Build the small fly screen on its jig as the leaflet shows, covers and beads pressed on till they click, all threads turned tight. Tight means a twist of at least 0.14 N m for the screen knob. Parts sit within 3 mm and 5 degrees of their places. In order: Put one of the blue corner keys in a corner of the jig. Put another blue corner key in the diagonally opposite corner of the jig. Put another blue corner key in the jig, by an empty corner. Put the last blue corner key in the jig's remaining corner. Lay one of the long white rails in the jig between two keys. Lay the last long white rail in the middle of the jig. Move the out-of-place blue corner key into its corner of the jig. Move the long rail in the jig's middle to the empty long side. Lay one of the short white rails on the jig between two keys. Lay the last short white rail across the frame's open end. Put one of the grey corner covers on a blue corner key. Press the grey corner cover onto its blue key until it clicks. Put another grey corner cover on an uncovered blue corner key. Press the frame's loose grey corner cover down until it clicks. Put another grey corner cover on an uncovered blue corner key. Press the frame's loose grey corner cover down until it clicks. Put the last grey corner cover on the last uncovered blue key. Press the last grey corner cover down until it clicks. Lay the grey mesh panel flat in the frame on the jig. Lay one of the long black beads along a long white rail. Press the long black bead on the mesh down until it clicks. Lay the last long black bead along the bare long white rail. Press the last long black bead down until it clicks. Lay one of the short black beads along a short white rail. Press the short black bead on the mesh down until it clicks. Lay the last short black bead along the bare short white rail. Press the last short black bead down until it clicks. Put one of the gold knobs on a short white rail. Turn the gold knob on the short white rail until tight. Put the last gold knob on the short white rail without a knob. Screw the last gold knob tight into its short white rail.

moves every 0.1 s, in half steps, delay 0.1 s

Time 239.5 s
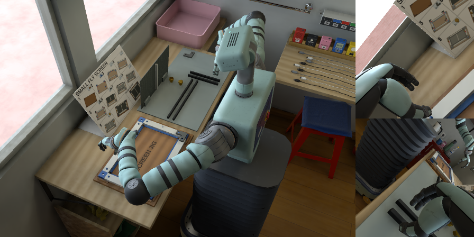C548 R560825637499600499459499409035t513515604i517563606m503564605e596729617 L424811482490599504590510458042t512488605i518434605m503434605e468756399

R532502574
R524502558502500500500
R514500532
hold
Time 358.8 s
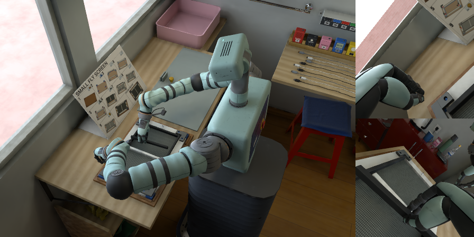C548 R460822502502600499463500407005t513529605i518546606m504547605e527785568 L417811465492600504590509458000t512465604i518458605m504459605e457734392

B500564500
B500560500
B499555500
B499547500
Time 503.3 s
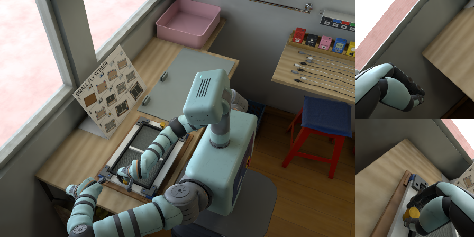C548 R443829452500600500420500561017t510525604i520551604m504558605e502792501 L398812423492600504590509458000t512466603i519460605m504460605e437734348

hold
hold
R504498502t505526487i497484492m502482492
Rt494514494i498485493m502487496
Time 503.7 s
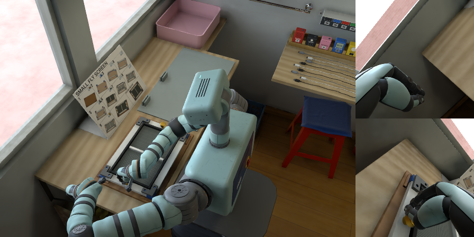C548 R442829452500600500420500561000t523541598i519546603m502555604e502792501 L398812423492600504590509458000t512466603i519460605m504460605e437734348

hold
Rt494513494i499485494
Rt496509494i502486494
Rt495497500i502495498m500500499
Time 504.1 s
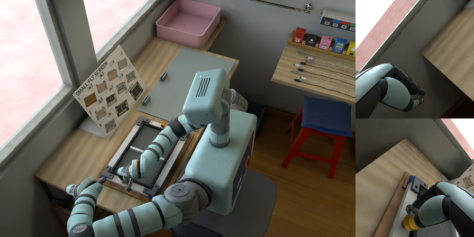C548 R442829453500600500421500561000t521543598i516546603m504549604e502792501 L398812423492600504590509458000t512466603i519460605m504460605e437734347

Rt492480504i499511502m499509501
Rt491472505i498518502m499514501
Rt491470506m499513502
Rt490469505i500510501m500507501
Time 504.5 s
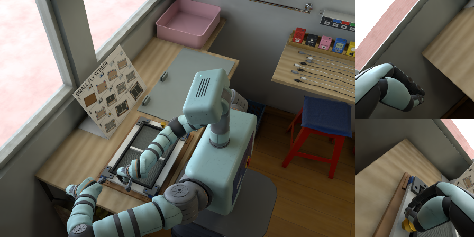C548 R442829452500600500421500561015t519531601i518558606m504559605e502792501 L398812423492600504590509458000t512466603i519460605m504460605e437734347

Rt492480501i500503500
Rt498495501
Rt501505501
hold
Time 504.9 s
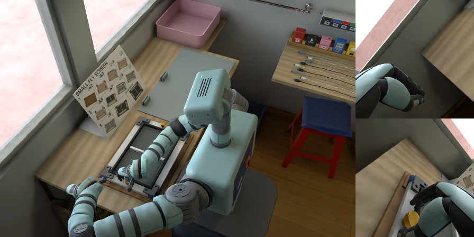C548 R443829453500600500421500561043t511508604i518564606m504563605e502792501 L398811423492600504590509458000t512466603i519460605m504460605e437734348

Rt502506500i500499500
Rt501504500
hold
R504494502 Lt500499500i501497501m500499500
R502488504500502500500 Lt500509502i501488503m499489502
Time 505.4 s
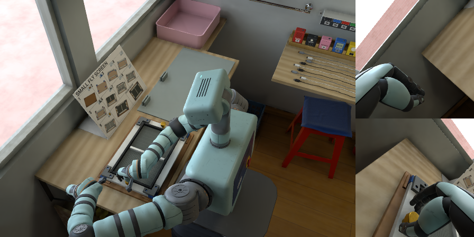C548 R443829452500600500421500561035t513515605i518563606m504563605e502792501 L398812423492600504590509458000t512466603i519460605m504460605e437734348

R502480504 Lt500523501i501474502m499478501
R502468502 Lt500527500i500472501m500471500
R502466500e488486502 Li499477498
R504478500e464454522
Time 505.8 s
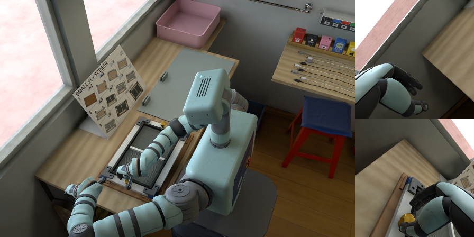C548 R443826453500600500421500561035t513516605i518563606m504563605e502793500 L398812423492600504590509458022t512479605i520444608m503445606e437734348

R504492500e446424536 Lt501504500i499495499
Re442406532
Re444396522
Re448390508
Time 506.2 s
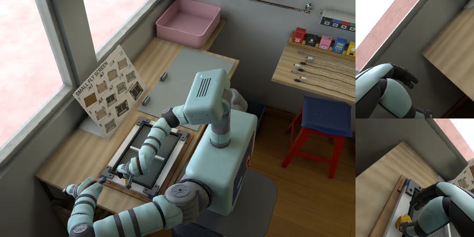C548 R443823452500600500421500561035t513516605i518563606m504563605e493779506 L398812423492600504590509458054t512494604i518427606m504428606e437734348

Re454390494 Lt500499500i499501499
Re462392484
R502496502e468394470
R504488502t500497500i500503500m500503500e476398464
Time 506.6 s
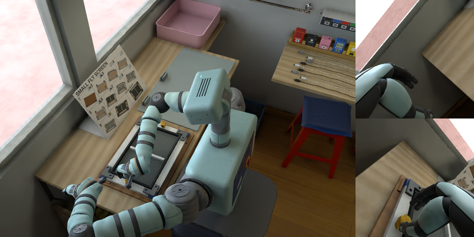C548 R443823452499600500421500561035t513516605i518563606m504563605e482755506 L398812423492600504590509458053t512494604i518428605m504428606e437734347

R508456500t500491500i500508500m500508500e488416478
R514428496t500486500i500514500m500513500
R520420494t500485500i500515500m500514500
R520426494
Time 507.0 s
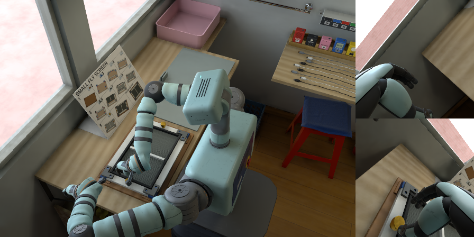C548 R444817452500600500421500561044t513511605i518568606m504568606e479735501 L398812423492600504590509458053t512494604i517428605m504428606e437734347

R516442494
R512458494
R506476498
hold
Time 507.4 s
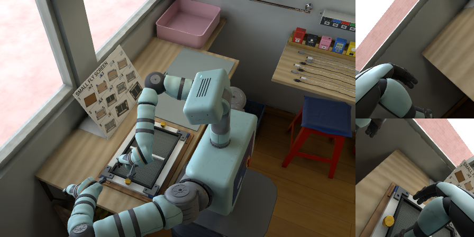C548 R447802451500600500421500561069t512498605i518581606m504580606e480725501 L398812423492600504590509458053t512494604i517428605m504428606e437734347

hold
hold
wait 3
L504496502
hold
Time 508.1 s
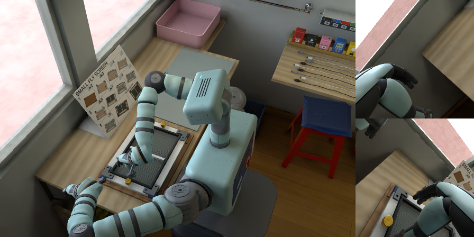C548 R447801451500600500421500561070t512498605i518581606m504580606e480724501 L398812423492600504590509458053t512494604i517428605m504428606e437734347

hold
hold
hold
hold
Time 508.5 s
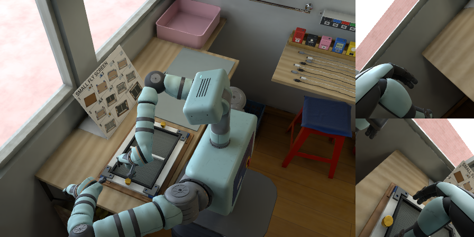C548 R447801451500600500421500561070t512498605i518581606m504580606e480724501 L398811423492600504590509458053t512494604i517428605m504428606e436734348

hold
hold
hold
hold
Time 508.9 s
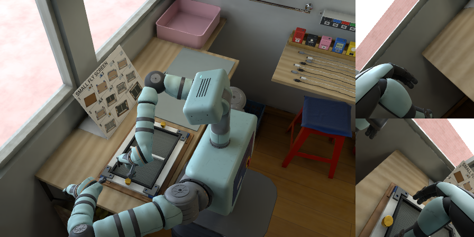C548 R447801451500600500421500561070t512498605i518581606m504580606e480724501 L398811423492600504590509458053t512494604i517428605m504428606e437734348

done
